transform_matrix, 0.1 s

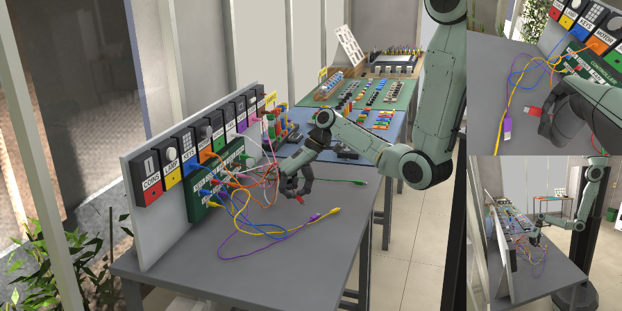R 300 -367 904, 1 7 -100, 98 -18 0, 0, tips 20 45 129, 26 63 130, 8 53 83, -13 49 74. Base. Camera 825 767 1550, -26 -89 -36, -95 31 -8
matrix: 0.183 0.983 0.009 0.300 0.981 -0.183 0.070 -0.367 0.070 -0.004 -0.998 0.904; gripper: 0.000; thumb: 0.020 0.045 0.129; index: 0.026 0.063 0.130; middle: 0.008 0.053 0.083; ring: -0.013 0.049 0.074
base: 0.000 0.000 0.000

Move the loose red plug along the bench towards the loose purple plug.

matrix: 0.164 0.986 -0.031 0.297 0.984 -0.161 0.078 -0.374 0.072 -0.043 -0.996 0.898; thumb: 0.024 0.057 0.122; index: 0.027 0.053 0.125; ring: -0.013 0.049 0.073
